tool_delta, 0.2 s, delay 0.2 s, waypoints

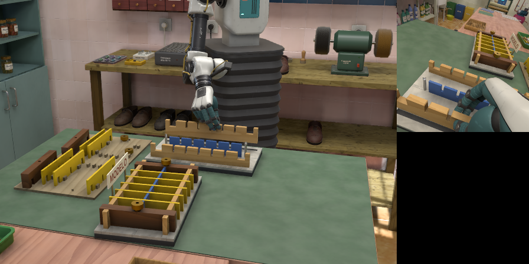R 64 543 1586, 37 92 -14, -32 -1 -95, 6, tips 15 37 124, 23 57 125, 6 58 125, -10 38 58, -21 41 52. Base. Camera 640, 0 34 94, 100 0 0

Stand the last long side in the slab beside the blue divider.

R498499507500500499494t504525489i499487495m499490494r500500500l500500500 B500500500
